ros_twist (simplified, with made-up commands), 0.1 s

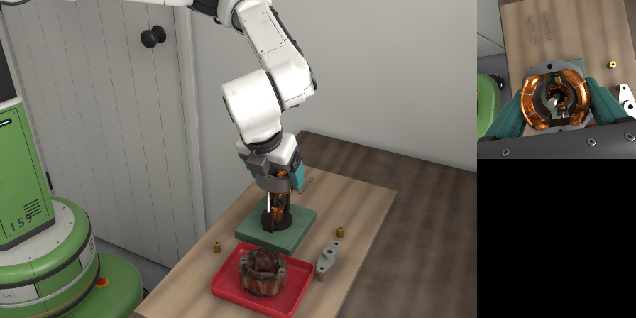R 764 212 148, -10 44 -89, 98 22 0, 76. Camera 1235 -386 677, -58 61 -54, 74 68 -3

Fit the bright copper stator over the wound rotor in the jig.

twist: {linear: {x: 0.002, y: -0.004, z: -0.075}, angular: {x: 0.00, y: 0.00, z: 0.00}}
gripper: {position: 0.066}
